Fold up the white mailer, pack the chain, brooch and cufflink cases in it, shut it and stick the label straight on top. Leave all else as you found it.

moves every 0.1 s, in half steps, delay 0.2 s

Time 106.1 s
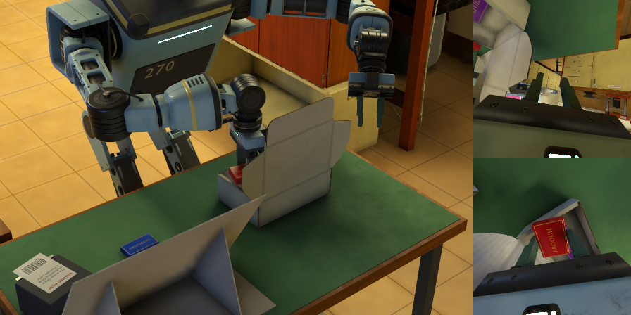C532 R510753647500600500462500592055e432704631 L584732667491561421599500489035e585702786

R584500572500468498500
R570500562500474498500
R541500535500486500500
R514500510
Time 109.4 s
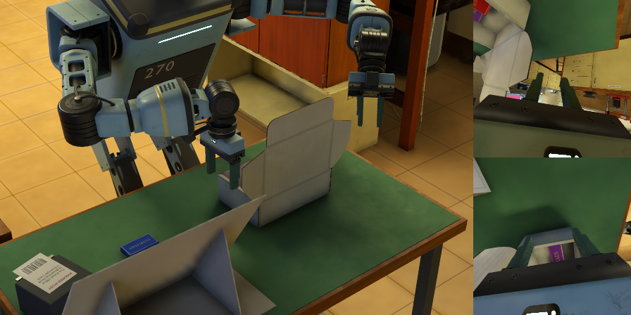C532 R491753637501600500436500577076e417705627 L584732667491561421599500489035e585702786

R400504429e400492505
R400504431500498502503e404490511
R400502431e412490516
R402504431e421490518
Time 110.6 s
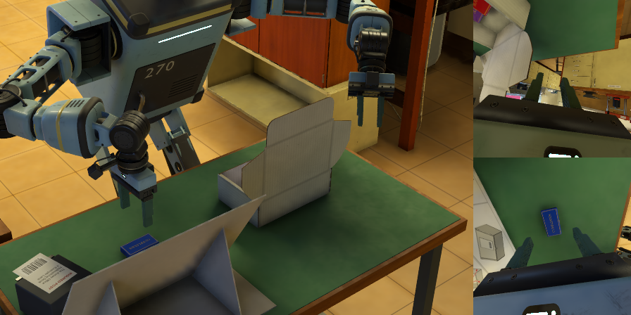C532 R446755605500600500435500576079e373702632 L584732667491561421599500489035e585702787

hold
hold
R502538500
R504576500
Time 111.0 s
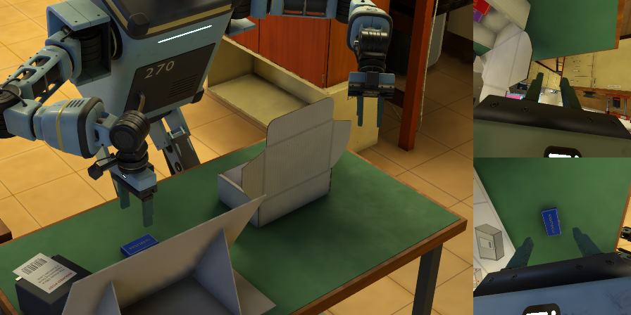C532 R446755605500600500434500576079e373702632 L584732667491561421599500489035e585702786

R502588500
R502576500500502500492
R500560502
R500544500 L500500500
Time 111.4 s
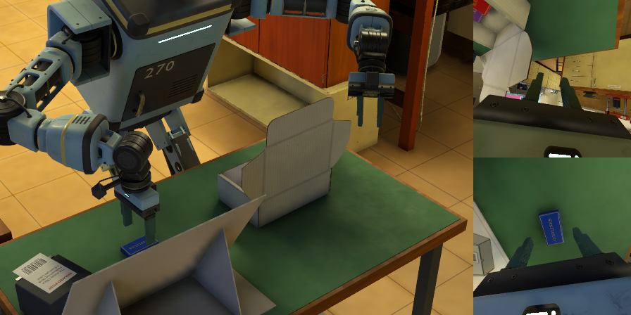C532 R447767605500600500435500576079e374707632 L584732667491561421599500489035e585702786

R500524500
hold
hold
R500498500500500500483
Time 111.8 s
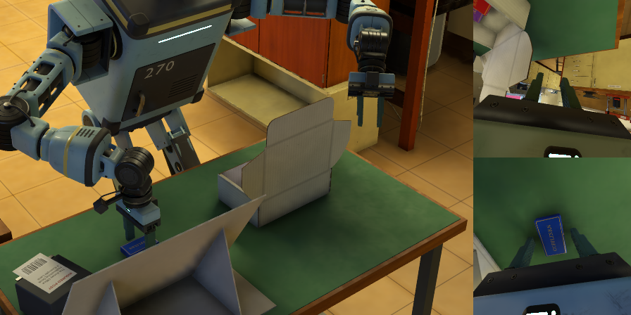C532 R447777605500600500435500576071e375710632 L584732666491561421599500489035e585702786

hold
R500500498
hold
hold
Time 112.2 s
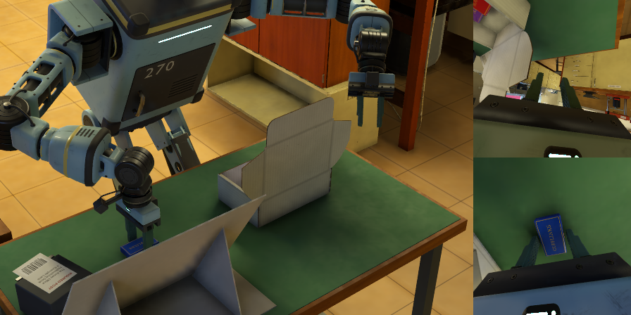C532 R447777605500600500435500576054e375710632 L584732666491561421599500489035e585702786

R500500502500500500484
hold
R500500500
hold
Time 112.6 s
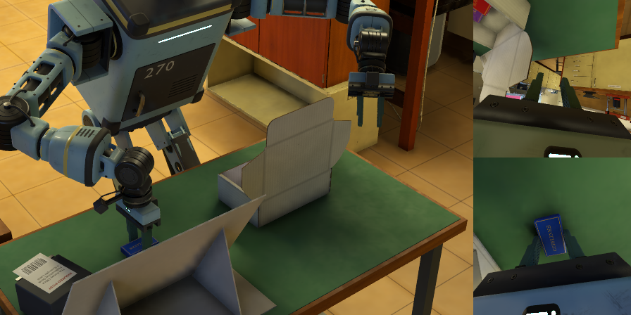C532 R447777605500600500435500576045e375710632 L584732666491561421599500489035e585702786

R500500500500500500492
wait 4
R498500500
hold
hold
hold
R500472500
R500442500
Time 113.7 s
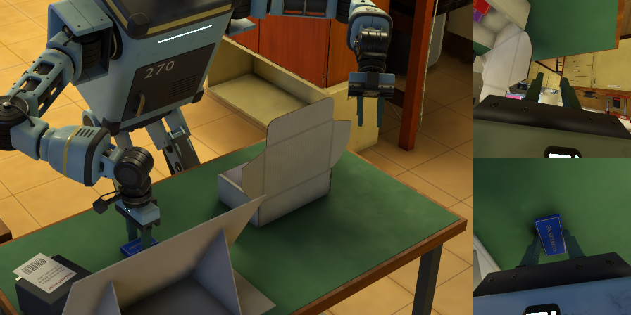C532 R447777605500600500435500576044e375710632 L584732666491561421599500489035e585702786

R502412500e494466498
R508400504e504462494
R537412523
R567440546500500500500
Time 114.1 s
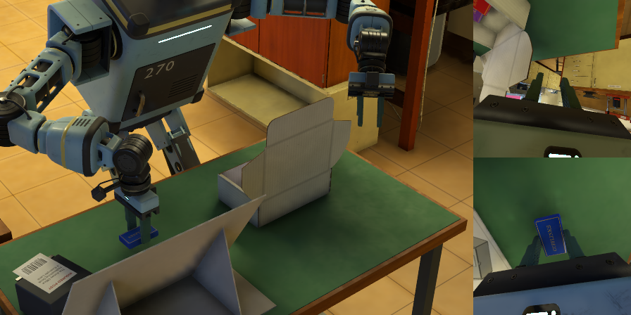C532 R447766606500600500435500576044e374706632 L584732666491561421599500489035e585702786

R588472558
R596492565
R598502567500502500500
R596502567e590502488
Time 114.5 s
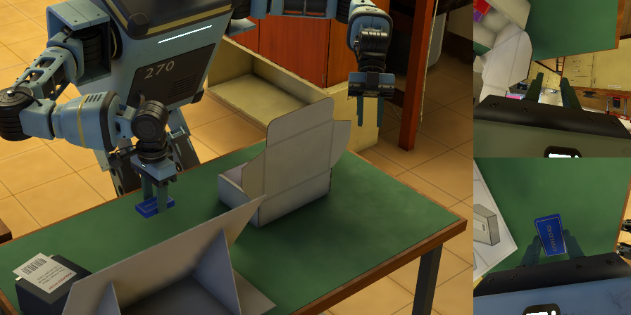C532 R459752614500600500435500576044e383703629 L584732666491561421599500489035e585702786

R598502567e594502495
R598500565500502498500e596498499
R598502565e600504507
R596502567e602504513
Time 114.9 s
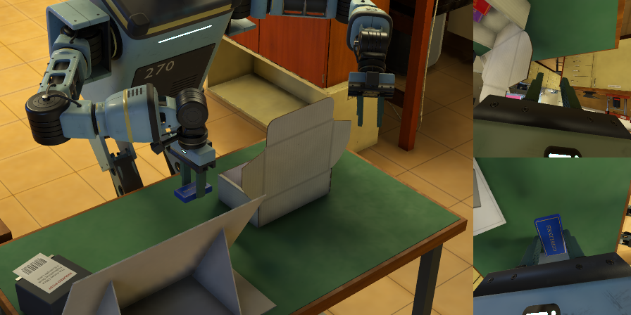C532 R480753629499600500436500577044e403704626 L584732666491561421599500489035e585702786

R598500567 L500496500500500500500
R594502565
R584500558500502498500
R569500548
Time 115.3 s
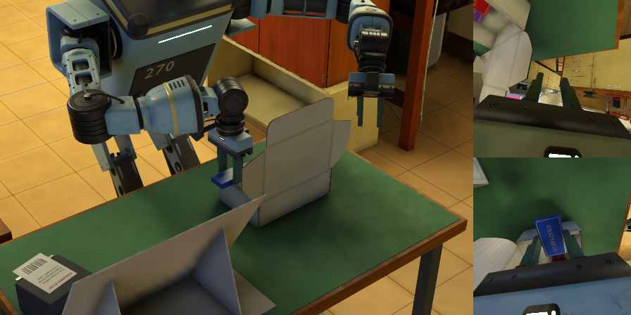C532 R501753643500600500437500577044e425704629 L584732667491561422599500489035e585702786

R539500527
R514500508500500500500
hold
hold
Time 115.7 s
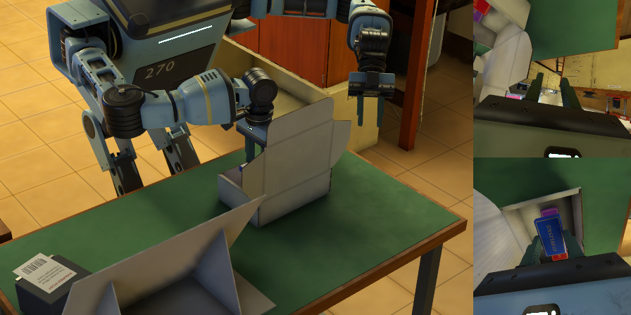C532 R515753653500600500437500578044e440704635 L584732667491561422599500489035e585702786

hold
hold
R500530500
R498562500
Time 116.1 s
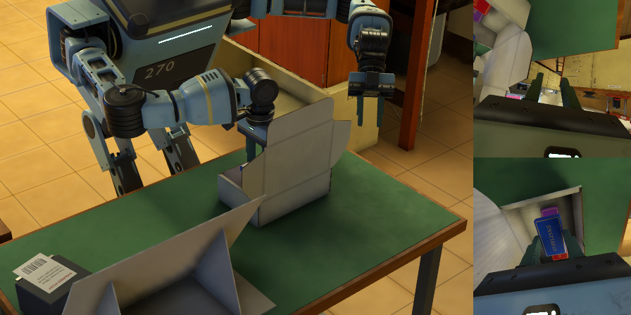C532 R515753653500600500438500578044e440705635 L584732667491561422599500489035e585702786

R498578500
R500572500
R500556500 L500500500
R500538500500500500518
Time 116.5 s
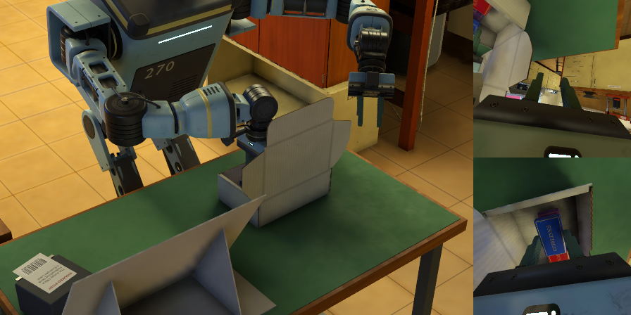C532 R515766653500600500438500578044e440710635 L584732666491561422599500489035e585702786

R500518500
hold
hold
hold
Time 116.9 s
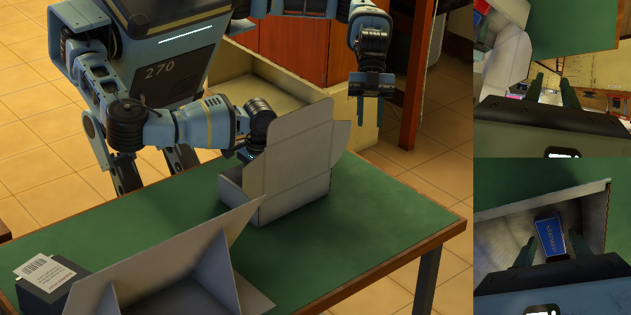C532 R515773653500600500438500578062e440714636 L584732667491561422599500489035e585702786

hold
R500466500 L498514482
R500430498 L495528466
R492402496 L493534458
R478396491500500500500 L495528462
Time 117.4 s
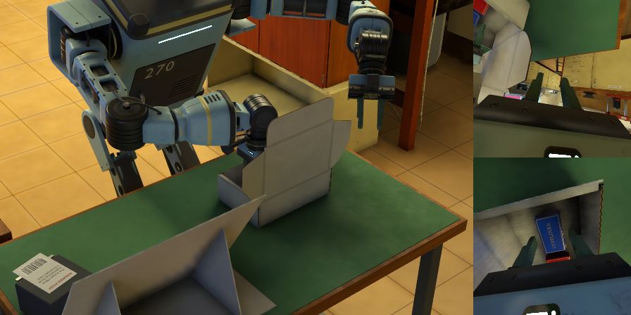C532 R515768653500600500438500578062e440713636 L583734664491561422599500489035e585703785

R449410481500502498500 L497516478
R417434472
R399446465502502496500 L500500498
R397448463502502496500
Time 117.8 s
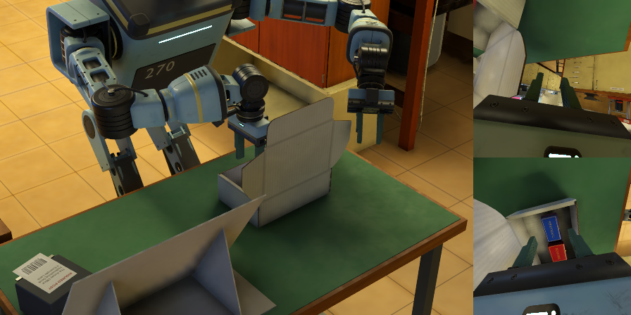C532 R507748650501600500438501579062e434703632 L583739658491562422599500489035e584705778

R403450455502504498500e396474483 L500500500
R415452448502506496494
R452466443507518480500
R492480440511532462494
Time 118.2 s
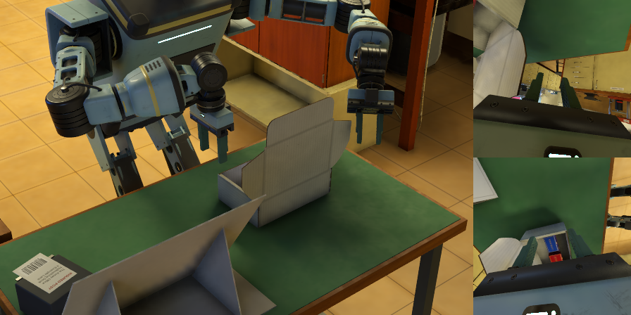C532 R489738643504600501440502580062e412699626 L583739658491561422599500489035e584705778

R526492433513540452500
R546496427513542448494
R556500423513542448500
R562498422513542448494
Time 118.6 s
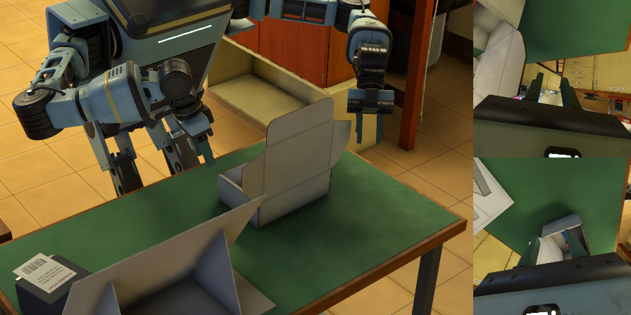C532 R486733628533594505462508592045e395700626 L583739658491561422599500489035e584705778

R562498420513542446500
R560500422513542448497e488532506
R560508436511534458500
R559520452507524470500
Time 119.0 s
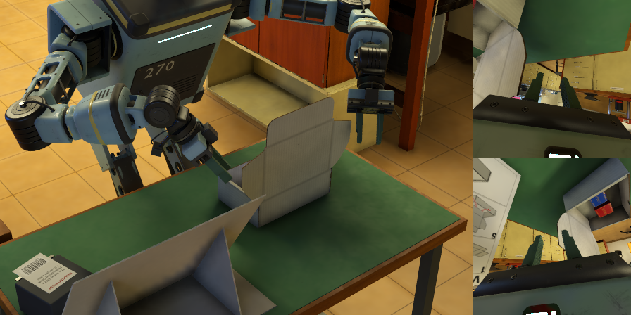C532 R499732611567575499495506600035e389708628 L583739658491561422599500489035e584705778

R559530474504512484500
R550534489502504494500
R532524499
hold
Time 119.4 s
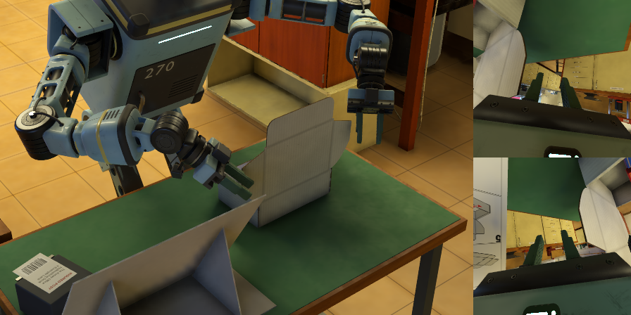C532 R511736602578562492511499599035e393714628 L583739658491561422599500489035e584705778

hold
hold
hold
R492500512500508502500 L492500512502492500500
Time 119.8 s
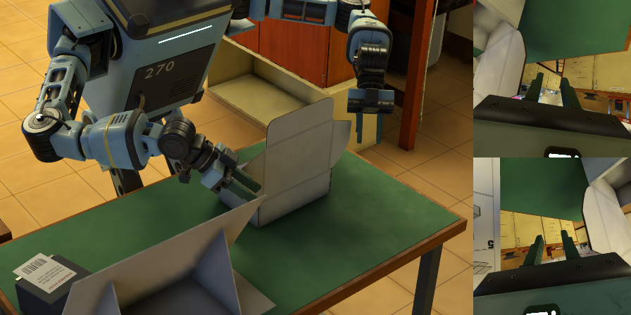C532 R514738602578561492511500599035e397716628 L583739658491561422599500489035e584705778

R481500524500518504500 L483500526504482500500
R475498527500528506500 L479498533504474500500e503480524
R473500525500534504500 L483500536504468500500e503482524
R473500519500540502500 L487500532504460500500
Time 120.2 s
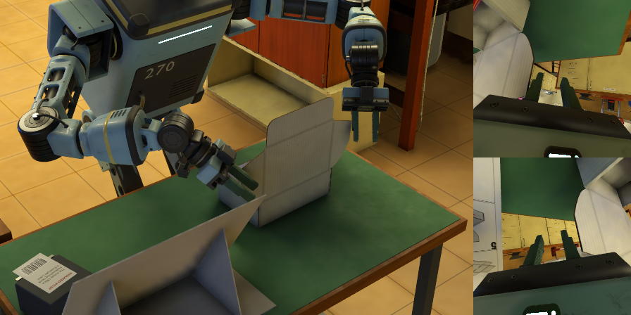C532 R511738605576563485520500598035e394715628 L580739661498563422600500498034e584704780

R474504517502542500500 L489502532502456500500
R481498524500528498500 L481498524498468500500
R489500534500512500500 L471500519498484500500
R497502544 L458502513
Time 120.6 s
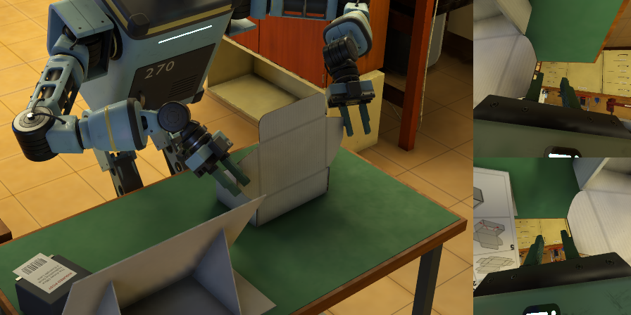C532 R505739609568564465546500589034e391715629 L578739668520564426597500526034e585702784

R505502554e508502500 L448502509
R514504558e518502498 L440504500
R519504551502496500510 L446504497502504502510
R519504537504472506500 L460506493508526502500
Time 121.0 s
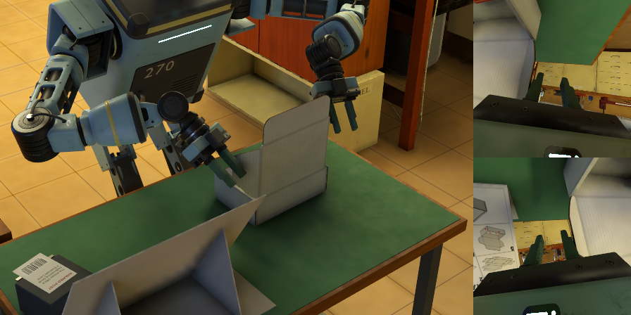C532 R504739618567564463548500588034e390716629 L569739672523564427596499530034e584704784

R516502518504448512515 L478504491512550502514e504466510
R512500506504440508500e488470496 L490502490508556502500e504458512
R516500506504446498500e490480498 L492500488500552502500e502476508
R516498504502452490500 L492500486494548502500e500496502
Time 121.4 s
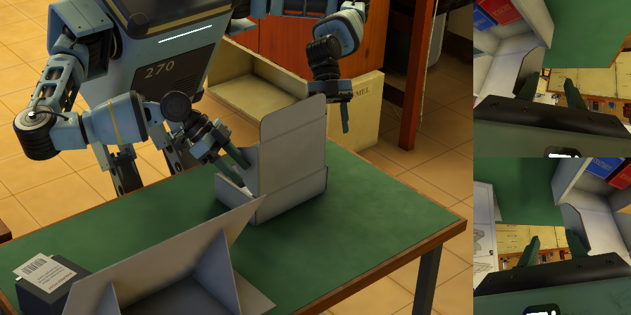C532 R507739624571568481525501597051e392715629 L563740670505568427600500506050e584701783

R516500504502454488505 L492500486490546504506
R518500506502456484500 L492502486488544506500
R520500509504456482500 L492502484486544508500e496556490
R520502509504456482500e530550507 L490502484484544508500e491580480
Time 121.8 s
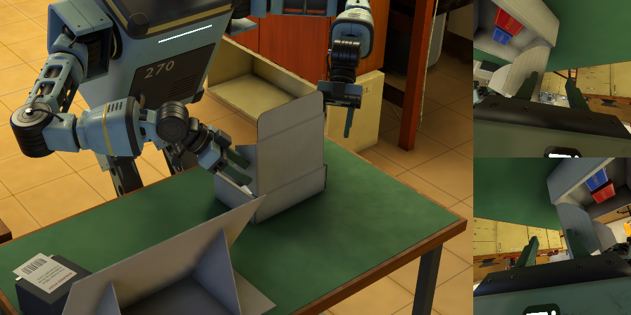C532 R509739624576565505494499600056e390713628 L562740668481565426597501475055e585699784

R522500513509452476500e548578515 L482502482480548513500e481598465
R526502519515446468500e565580522 L477502479473554519500e473594447
R525502523515450464497 L473504479469550521497
R523502523511466466500 L473502481467536519500
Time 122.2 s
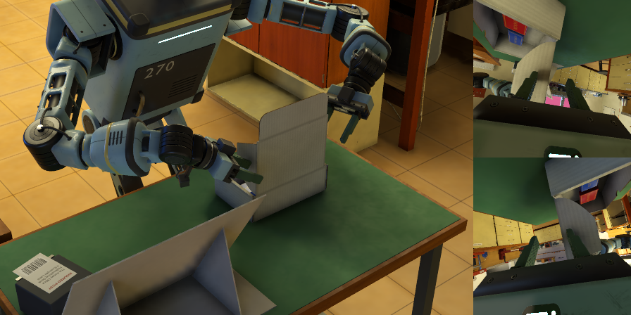C532 R513739626578551537457499590056e396723630 L559739664448551431580501440056e583714780

R521502523507480472488 L472502485474522515491
R521502523507490480500 L474500487482512512500
R521502521504496488479 L480500485490506508479
R522502515502498494500 L484502484496502504500
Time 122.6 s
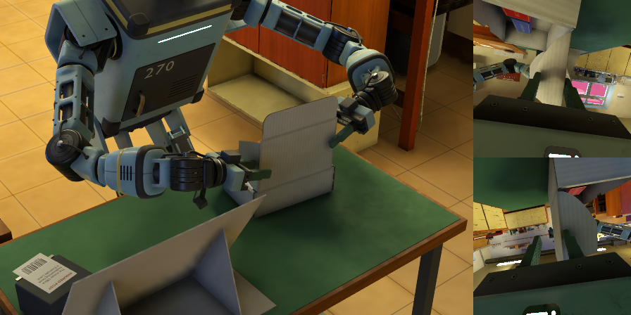C532 R517739630576530558438505578043e407733634 L554740660428530438564495423044e577727770

R520500507502500498471 L488502484498500502470
R514500500502500500500 L498500488500500500500
R504502504492500494500 L498500496490500494500
R494504516475500479500 L488504510474500481500
